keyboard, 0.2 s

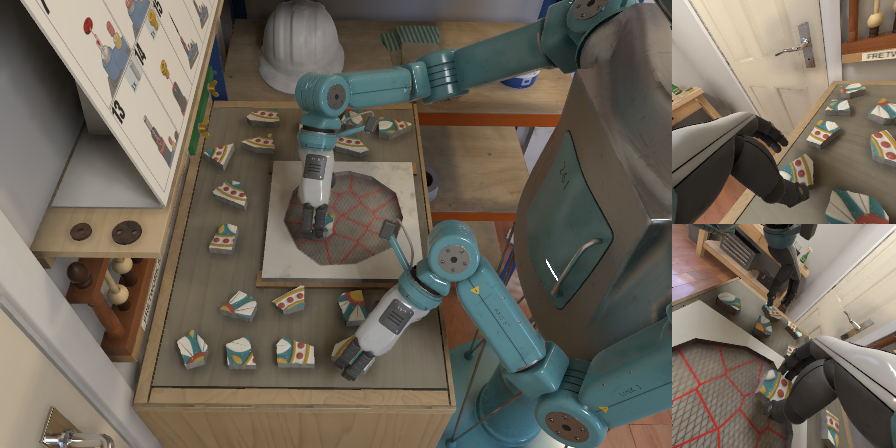R -20 769 614, 0 100 0, -19 0 -98, 41, tips 15 18 125, 21 73 126, 4 74 125. L 41 777 379, -30 94 17, 50 0 87, 62, tips 15 -9 124, 21 -85 125, 4 -85 125. Base. Camera 842, 1 79 62, 100 -1 0

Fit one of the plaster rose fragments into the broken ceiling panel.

R> a26 f2 w39 q1 x14
